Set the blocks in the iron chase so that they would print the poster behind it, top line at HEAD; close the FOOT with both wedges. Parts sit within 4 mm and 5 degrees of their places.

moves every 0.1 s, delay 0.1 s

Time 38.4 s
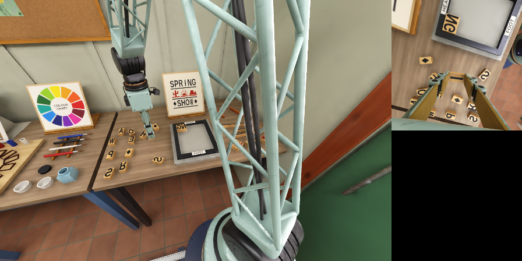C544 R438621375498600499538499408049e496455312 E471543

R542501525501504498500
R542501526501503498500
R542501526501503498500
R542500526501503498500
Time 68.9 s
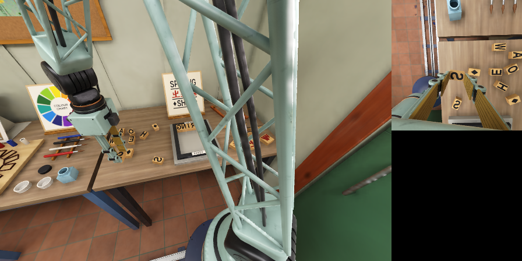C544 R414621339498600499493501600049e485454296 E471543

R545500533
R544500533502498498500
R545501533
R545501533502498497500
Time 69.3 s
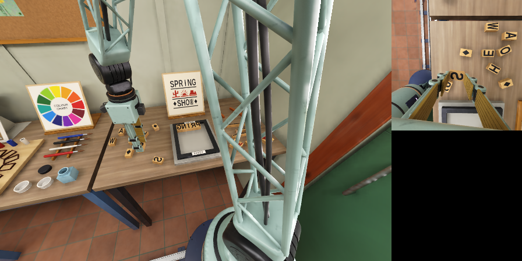C544 R433621354497600498490501599049e495452300 E471543

R545501532502498497500
R545501532502498497500
R545501533502498497500
R544501533502498497500
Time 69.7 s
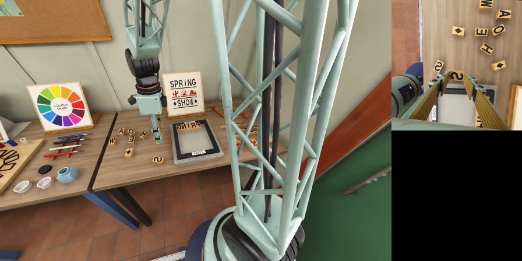C544 R452621368498600499487501599049e504451305 E471543

R545501533502498497500
R545500533502498497500
R545501534501498497500
R544501533501498497500
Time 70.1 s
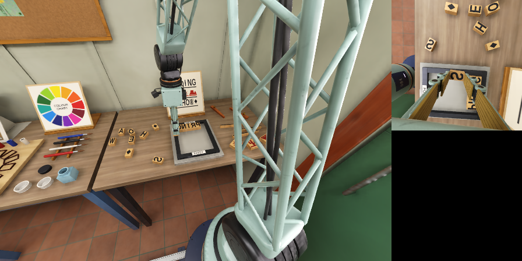C544 R471621383498600499484501599049e511451311 E471543

R545501533502498498500
R545501533502498498500
R545501533502498497500
R542501530501498497500
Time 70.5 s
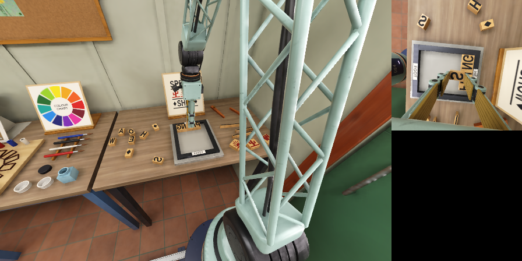C544 R490621397497600499480501598049e518453319 E471543

R538501527
R531505523502498497500
R523507517
R513510510501498498500
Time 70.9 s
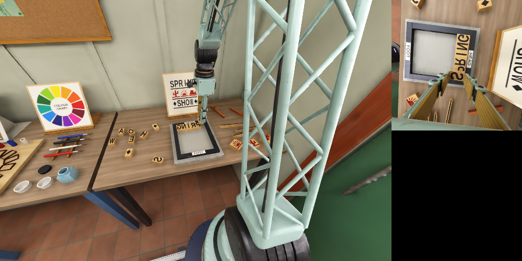C544 R505622408498600499478501597049e524455326 E471543

R506512505
R502511502
R501507500501500499500
hold
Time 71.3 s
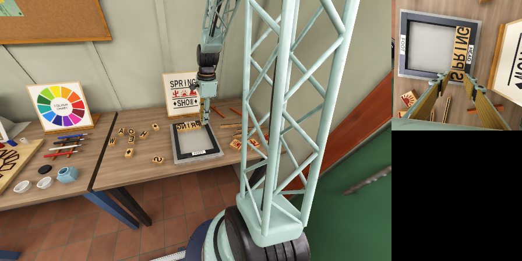C544 R508627410500600499476500597049e524457331 E471543

hold
R500500500
hold
R500501500
R499504500
R499506500
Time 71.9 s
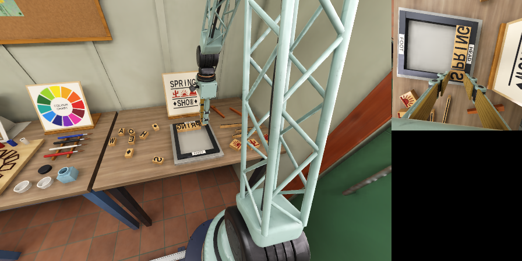C544 R508627410500600500476500597049e524457331 E471543

R499506500
R499505500
R498503500
R498501499
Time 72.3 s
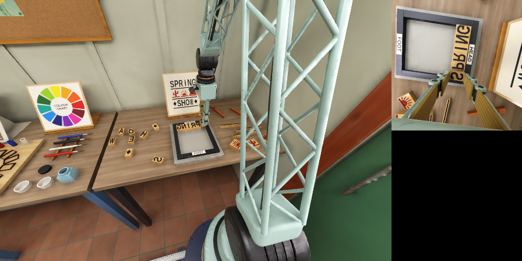C544 R507630410500600500476500597049e523458333 E471543

R498500499
R499501500
R500503500
R500505500
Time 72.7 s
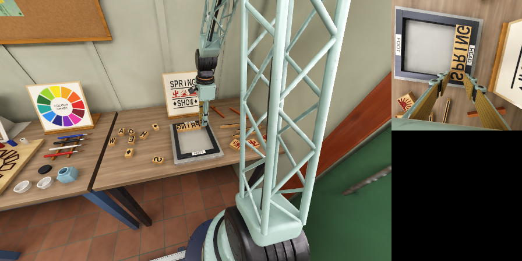C544 R506630410500600500476500597049e523458333 E471543

R500507500
R501508500
R501507500
R500504500
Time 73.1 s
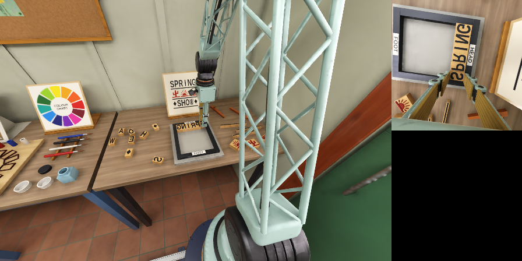C544 R507633410500600500476500597049e522459335 E471543

R500502500
hold
hold
R500501500500500500513
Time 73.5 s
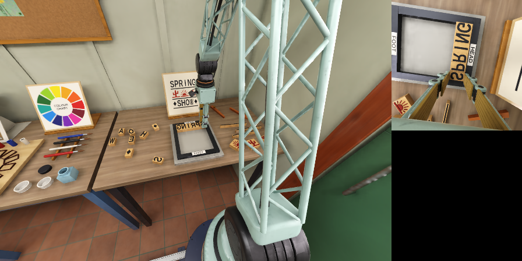C544 R507634410500600500476500597049e522459336 E471543

hold
hold
hold
R500496500
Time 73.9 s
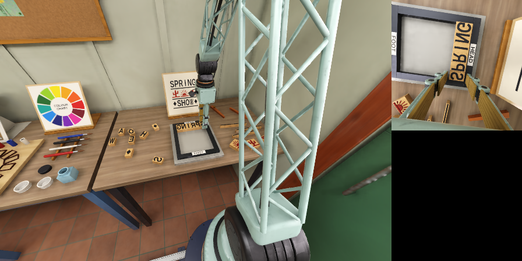C544 R507635410500600500476500597062e522459336 E471543

R500490500
R500485500
R500484500
R500487500
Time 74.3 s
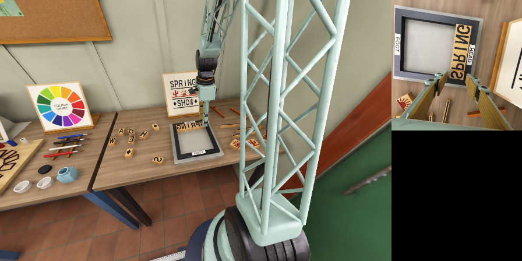C544 R507629410500600500476500597062e523457332 E471543

hold
hold
hold
hold
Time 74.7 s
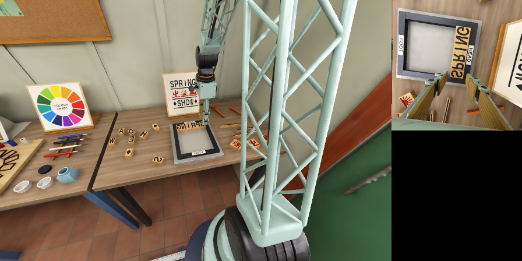C544 R507628410500600500476500597062e523457331 E471543

R511500501500501500462
R524500502
R535501503500501500500
R540502504500502500500
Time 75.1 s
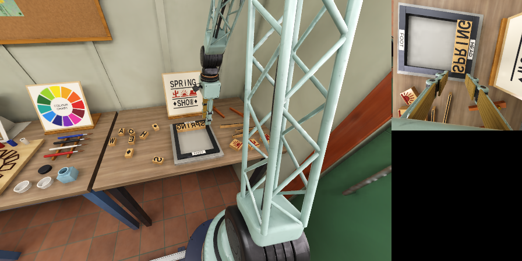C544 R513628411500600500477500597052e526457331 E471543

R543502505
R543502504500502499500
R543502504
R543503504500502498500
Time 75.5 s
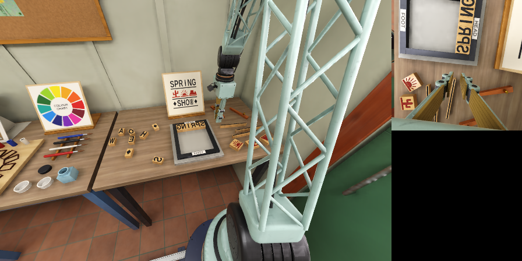C544 R532629413498600500480500598024e534457333 E471543

R543504504500502498500
R541505504500502498500
R536506504500502498500
R528507503
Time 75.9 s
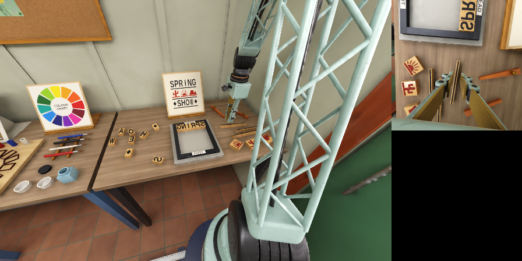C544 R550630415498600500483500599024e543459336 E471543

R517508501500501497500
R509509501
R503509501501501498500
R501507500
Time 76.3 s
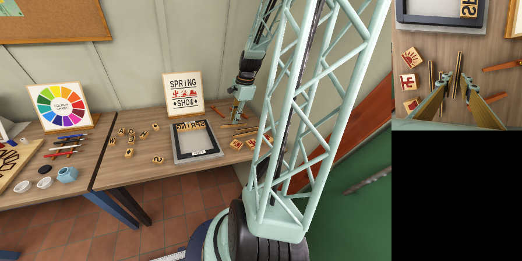C544 R557634416499600499485500599024e547461339 E471543

hold
R500501500
hold
hold
R500504500
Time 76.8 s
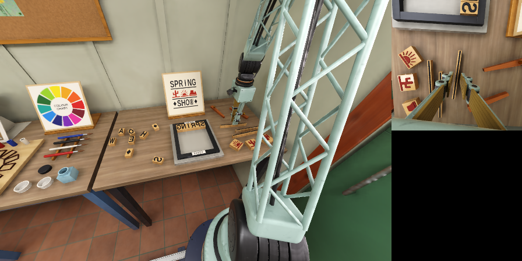C544 R557635416500600500485500599024e547461340 E471543

R501508501500499500500
R501510501
R500510500
R500508500
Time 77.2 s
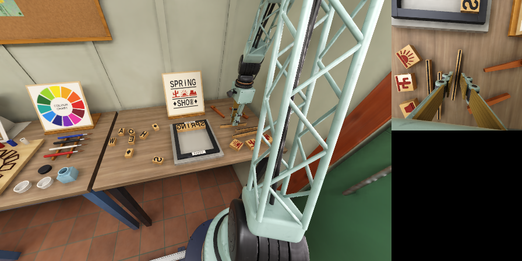C544 R558638416500600500484500599024e548462342 E471543

R500505500
hold
hold
R500500500
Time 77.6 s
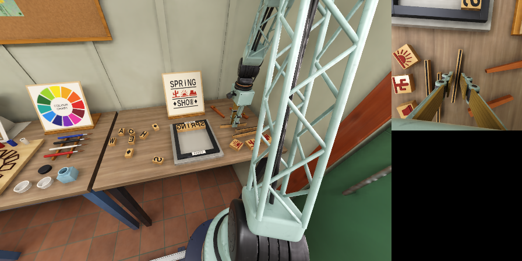C544 R558641416500600500484500599024e548463344 E471543

hold
R500500500500500500476
hold
hold
hold
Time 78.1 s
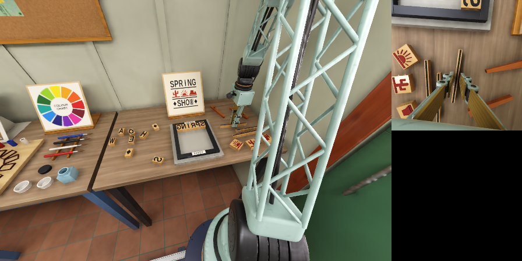C544 R558641416500600500484500599014e548463344 E471543

hold
hold
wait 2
R500491500
R499480500
